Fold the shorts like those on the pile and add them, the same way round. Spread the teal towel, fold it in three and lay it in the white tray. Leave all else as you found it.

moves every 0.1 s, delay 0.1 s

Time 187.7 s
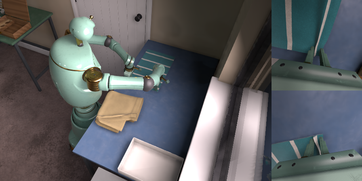C551 R539835524501600499459499409019e514750464 L484835549500600500458500409019e439778605

R501503503
R501502503500500500495 L501503504501500500495
R501503503 L502503504
R501503502500499500496 L501503504500500500496
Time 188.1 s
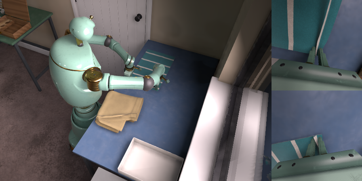C551 R540835525501600499458499409012e514750465 L485835550500600500459500409012e439778606

R501503503 L501503504
R501503503500500500497 L501503504501500501497
R501503503 L501503504
R501502502 L501503503
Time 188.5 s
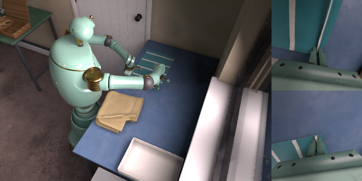C551 R540835526501600499459499409005e514750466 L485835551500600500459500409006e439778606

hold
R501503501
R500503501500500500508 L500502502500500500507
hold
